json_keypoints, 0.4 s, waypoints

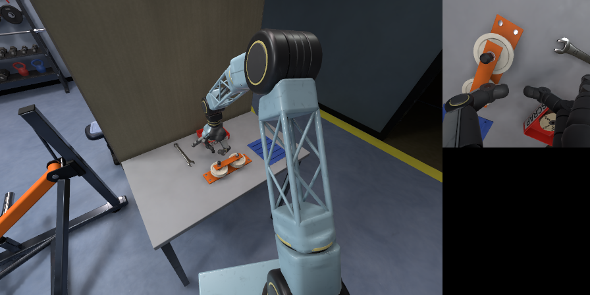R 729 111 86, -3 -2 -100, 65 76 -3, 26, tips 0 -26 158, 30 124 157, 0 24 160, -30 120 161. Camera 22 191 788, 72 -11 -69, -15 -99 0
{"arm": {"points": [732.9, 113.7, 205.6, 714.4, 93.9, 86.4, 744.5, 128.8, 84.9], "thumb": [0.0, -25.9, 157.8], "index": [30.3, 124.3, 157.3], "middle": [0.0, 23.5, 159.8], "ring": [-30.3, 120.0, 161.1]}}

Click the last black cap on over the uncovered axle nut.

{"arm": {"points": [812.3, 116.8, 167.0, 805.6, 94.4, 47.0, 817.6, 139.6, 47.0], "thumb": [0.0, -26.1, 157.7], "index": [30.3, 124.3, 157.9], "middle": [0.0, 23.9, 159.4], "ring": [-30.3, 124.9, 157.2]}}
